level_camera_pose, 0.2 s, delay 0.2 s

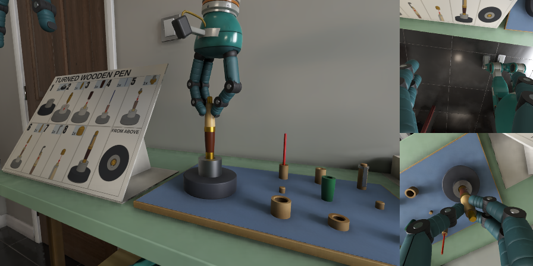R 21 -4 349, -7 99 11, -65 -13 74, 4, tips 0 -10 144, 12 11 146, -12 10 146. L -267 -116 293, 0 100 0, 93 0 -37, 126, tips 0 75 145, 12 -74 147, -12 -74 147. Head 22 7. Camera 941, 0 12 99, 100 0 0
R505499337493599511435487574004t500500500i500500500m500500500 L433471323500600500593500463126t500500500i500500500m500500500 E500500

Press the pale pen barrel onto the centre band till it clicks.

R505499337493599511434487574013t500494500i500505500m500505500 L433471324
